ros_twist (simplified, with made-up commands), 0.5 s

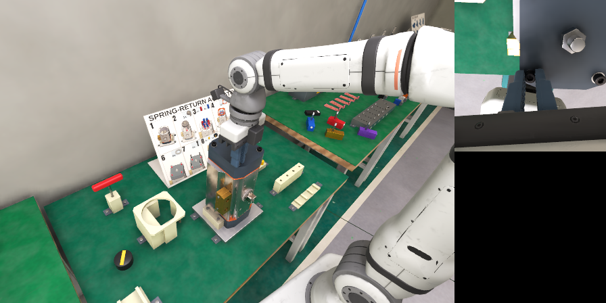R 407 94 1041, -1 0 -100, 30 -95 0, 12. Base. Camera 59 390 1451, 61 -46 -65, -54 -84 8

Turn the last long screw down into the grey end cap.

twist: {linear: {x: 0.001, y: 0.000, z: 0.000}, angular: {x: -0.01, y: 0.00, z: -2.02}}
gripper: {position: 0.002}
cmd_vel: {linear: {x: 0.000, y: 0.000}, angular: {z: 0.000}}
